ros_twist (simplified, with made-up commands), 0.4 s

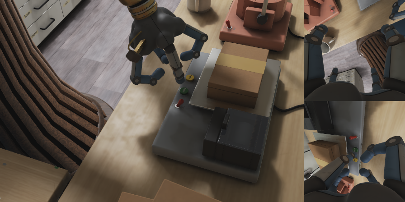R 517 -286 80, 40 -15 -91, -36 88 -30, 16, tips 0 -1 179, 34 0 132, 0 35 132, -34 0 132. L 498 -5 225, 0 0 -100, 0 -100 0, 195, tips 0 110 179, 110 0 179, 0 -110 179, -110 0 179. Camera 490 -921 660, -4 69 -72, 100 2 -4

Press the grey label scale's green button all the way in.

right_twist: {linear: {x: -0.043, y: 0.016, z: 0.179}, angular: {x: 0.00, y: 0.00, z: 0.00}}
right_gripper: {position: 0.015}
right_thumb: {thumb_x: 0.000, thumb_y: 0.003, thumb_z: 0.000}
right_index: {index_x: 0.000, index_y: 0.000, index_z: 0.000}
right_middle: {middle_x: 0.000, middle_y: 0.000, middle_z: 0.000}
right_ring: {ring_x: 0.000, ring_y: 0.000, ring_z: 0.000}
left_twist: {linear: {x: -0.001, y: 0.000, z: 0.001}, angular: {x: 0.00, y: 0.00, z: 0.00}}
left_gripper: {position: 0.195}
left_thumb: {thumb_x: 0.000, thumb_y: 0.000, thumb_z: 0.000}
left_index: {index_x: 0.000, index_y: 0.000, index_z: 0.000}
left_middle: {middle_x: 0.000, middle_y: 0.000, middle_z: 0.000}
left_ring: {ring_x: 0.000, ring_y: 0.000, ring_z: 0.000}
